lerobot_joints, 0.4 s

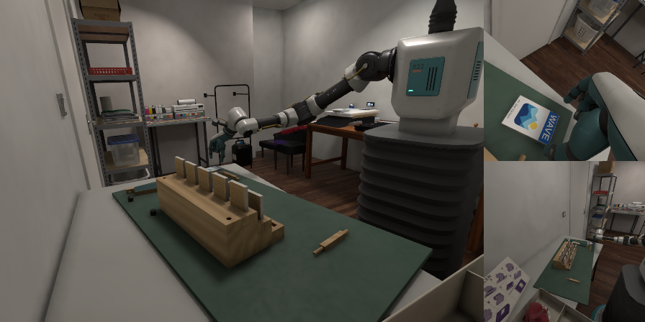R joints 3 57 79 20 -72 89, 393 -692 71, 18 -1 -98, 5 -100 2, 43, tips 15 7 124, 15 87 125, 6 44 74, -10 40 66, -21 39 60. Torso joints 395. Base. Camera 999 268 387, -59 -75 -29, -78 63 -4
{"j1.pos": 2.9, "j2.pos": 57.3, "j3.pos": 79.1, "j4.pos": 19.9, "j5.pos": -71.5, "j6.pos": 88.7, "grip.pos": 45, "thumb_x.pos": 15.1, "thumb_y.pos": 6.7, "thumb_z.pos": 124.3, "index_x.pos": 15.1, "index_y.pos": 86.5, "index_z.pos": 125.3, "middle_x.pos": 6.3, "middle_y.pos": 43.9, "middle_z.pos": 74.0, "ring_x.pos": -9.9, "ring_y.pos": 40.1, "ring_z.pos": 65.9, "little_x.pos": -21.5, "little_y.pos": 38.6, "little_z.pos": 59.9, "t1.pos": 395.1, "forward.pos": 0.0, "left.pos": 0.0, "turn_left.pos": 0.0}

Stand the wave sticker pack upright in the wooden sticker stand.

{"j1.pos": 3.6, "j2.pos": 56.0, "j3.pos": 77.5, "j4.pos": 18.9, "j5.pos": -70.9, "j6.pos": 88.5, "grip.pos": 45, "thumb_x.pos": 15.0, "thumb_y.pos": 6.9, "thumb_z.pos": 124.3, "index_x.pos": 15.2, "index_y.pos": 86.9, "index_z.pos": 125.2, "middle_x.pos": 6.3, "middle_y.pos": 43.9, "middle_z.pos": 74.1, "ring_x.pos": -10.0, "ring_y.pos": 40.1, "ring_z.pos": 65.8, "little_x.pos": -21.2, "little_y.pos": 38.6, "little_z.pos": 60.0, "t1.pos": 395.1, "forward.pos": -0.1, "left.pos": 0.0, "turn_left.pos": 0.0}
